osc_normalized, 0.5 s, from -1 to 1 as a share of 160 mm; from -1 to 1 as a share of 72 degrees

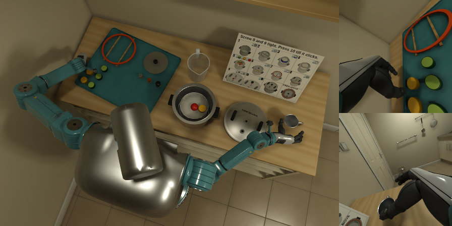R 422 -603 156, 84 -29 -45, -33 -94 0, 92, tips 15 -7 124, 21 101 125, 4 100 125. L 448 540 90, -9 19 -98, -91 -41 0, 28, tips 15 -17 125, 15 -76 126, 6 -44 74. Base. Camera -42 -202 1395, 27 14 -95, 32 -95 -5

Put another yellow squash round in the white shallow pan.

[0.000, 0.000, 0.000, 0.000, 0.000, 0.000, -0.94, 0.000, 0.000, 0.000, 0.000, 0.000, 0.000, 0.000, 0.000, 0.000, -0.001, 0.002, -0.316, 0.000, 0.000, 0.000, 0.28, 0.000, 0.000, 0.000, 0.000, 0.000, 0.000, 0.000, 0.000, 0.000, 0.000, 0.000, 0.000]
